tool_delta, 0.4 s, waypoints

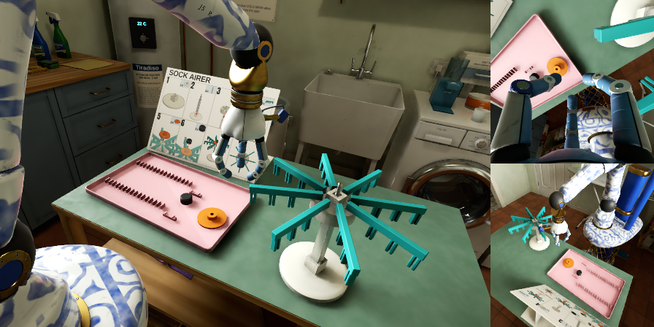R 13 330 505, -1 100 1, -5 1 -100, 39, tips 0 -28 147, 24 13 146, -24 14 146. Camera 514, 4 53 85, 100 -8 0

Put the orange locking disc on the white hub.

R440474605498501442501t500500500i500500500m500500500
